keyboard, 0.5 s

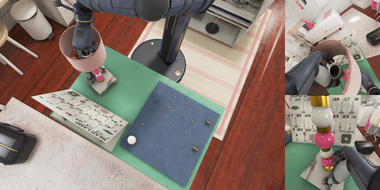R -264 1038 442, 45 81 -37, -64 0 -77, 59, tips 16 -3 124, 15 98 125, 6 43 75, -10 41 66, -22 39 59. L -255 721 431, -1 100 0, 22 0 98, 57, tips 15 -10 124, 23 -83 126, 6 -83 125, -10 -40 66, -22 -39 60. Base. Camera 1081, 0 95 30, 100 0 0

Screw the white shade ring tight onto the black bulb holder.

R> x15 thumb 1 1 1 L> f1 w1 q58
